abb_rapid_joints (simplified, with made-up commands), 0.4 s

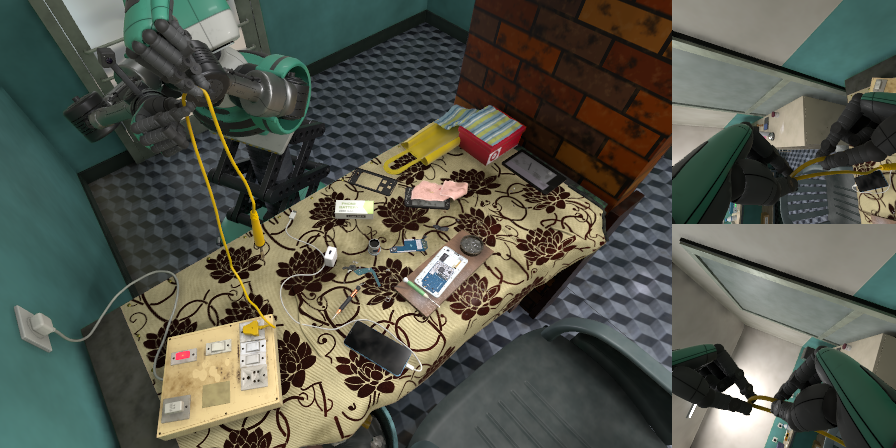R joints 112 -8 -63 79 13 -27 171, 479 326 568, -16 91 39, 99 17 1, 0, tips 16 40 125, 17 51 126, 7 45 63, -10 43 56, -22 42 51. L joints 144 -11 33 51 -77 -115 -51, 469 361 616, -9 50 -86, -99 -17 1, 0, tips 16 -38 126, 17 -54 126, 6 -45 62, -10 -43 56, -22 -42 51. Torso joints 134. Camera 799 755 937, -50 -30 -81, -44 90 -7
T_ROB_R: MoveAbsJ [112.0,-7.9,-63.0,79.5,12.8,-27.4,171.4], v10, fine, tool0;
T_ROB_R: g_MoveTo 0.0;
T_ROB_R: Set_thumb [16.0,40.4,124.6];
T_ROB_R: Set_index [16.9,51.2,125.6];
T_ROB_R: Set_middle [6.6,44.7,62.9];
T_ROB_R: Set_ring [-10.2,43.4,55.7];
T_ROB_R: Set_little [-21.8,41.6,51.0];
T_ROB_L: MoveAbsJ [143.6,-11.5,33.1,51.0,-76.7,-115.2,-50.9], v10, fine, tool0;
T_ROB_L: g_MoveTo 0.0;
T_ROB_L: Set_thumb [16.0,-38.4,125.9];
T_ROB_L: Set_index [16.9,-53.5,126.2];
T_ROB_L: Set_middle [6.4,-45.1,62.4];
T_ROB_L: Set_ring [-10.0,-43.3,55.6];
T_ROB_L: Set_little [-21.9,-41.7,50.6];
Set_torso [133.9];

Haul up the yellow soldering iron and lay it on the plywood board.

T_ROB_R: MoveAbsJ [112.2,-8.0,-63.0,79.4,12.9,-27.5,171.4], v10, fine, tool0;
T_ROB_R: Set_thumb [17.4,62.1,115.4];
T_ROB_R: Set_index [20.6,29.4,115.9];
T_ROB_R: Set_middle [6.6,44.4,63.0];
T_ROB_R: Set_ring [-10.3,43.7,55.5];
T_ROB_R: Set_little [-21.0,40.8,51.8];
T_ROB_L: MoveAbsJ [141.9,-12.8,37.2,56.9,-79.0,-115.0,-52.1], v60, fine, tool0;
T_ROB_L: Set_thumb [17.4,-63.9,116.0];
T_ROB_L: Set_index [20.1,-31.2,116.3];
T_ROB_L: Set_middle [6.5,-45.1,62.3];
T_ROB_L: Set_ring [-10.1,-43.6,55.5];
T_ROB_L: Set_little [-21.5,-41.7,50.6];
